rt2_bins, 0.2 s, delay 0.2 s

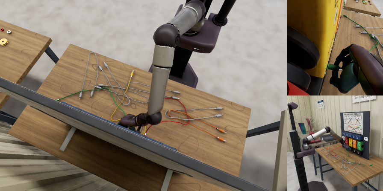R 735 -115 62, 46 -6 -89, -12 -99 0, 2, tips 16 34 106, 18 57 108, 6 45 63, -10 43 56, -22 41 51. Base. Camera 837 43 998, -34 -14 -93, -39 92 0

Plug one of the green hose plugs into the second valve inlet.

0 125 128 127 128 128 128 255 128 128 128 128 128 128 128 128 128 128 128 128 128 128 128 128 128 128
